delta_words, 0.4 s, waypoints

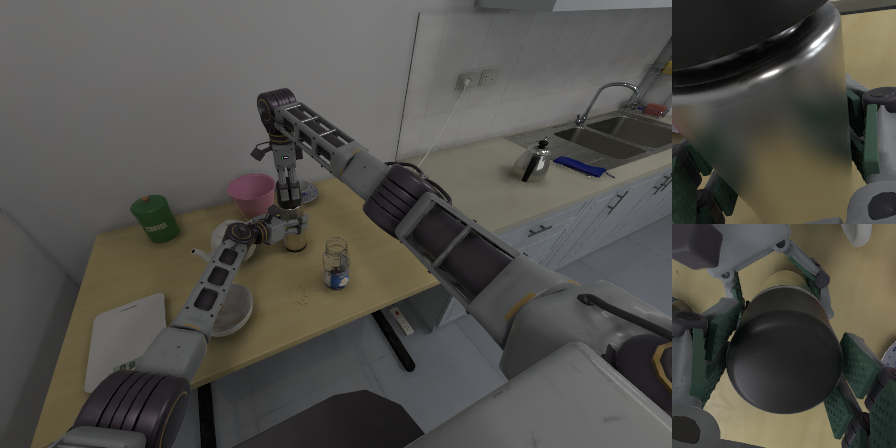R -140 445 675, 0 100 0, -23 0 97, 71. L -136 569 684, 52 32 79, 84 0 -55, 73. Camera 1528, 0 66 75, 100 0 0

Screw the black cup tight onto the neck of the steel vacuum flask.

R down 2 cw 37 tipleft 1 close 17 L away 1 tipaway 0 close 15
